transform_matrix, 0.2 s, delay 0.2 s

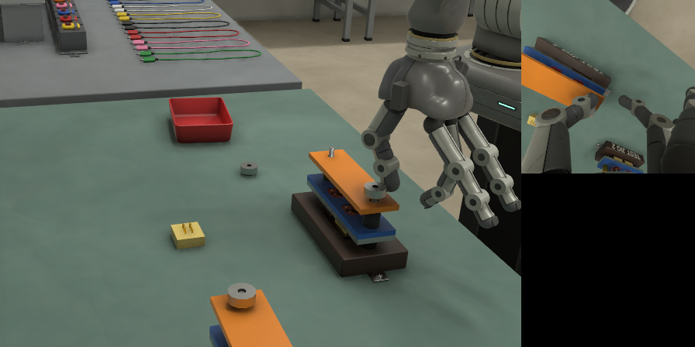R 496 192 131, 0 0 -100, -19 98 0, 35, tips 0 -30 175, 30 125 156, 0 29 178, -30 125 157. Camera 1179 768 552, -54 -72 -43, -81 58 5
matrix: -0.982 -0.189 0.003 0.496 -0.189 0.982 0.003 0.192 -0.004 0.002 -1.000 0.131; gripper: 0.035; thumb: 0.000 -0.030 0.175; index: 0.030 0.125 0.156; middle: 0.000 0.029 0.178; ring: -0.030 0.125 0.157

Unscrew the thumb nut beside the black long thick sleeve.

matrix: -0.982 -0.190 -0.002 0.526 -0.190 0.982 0.001 0.160 0.001 0.002 -1.000 0.130; gripper: 0.037; thumb: 0.000 -0.032 0.176; index: 0.030 0.126 0.156; ring: -0.030 0.124 0.157
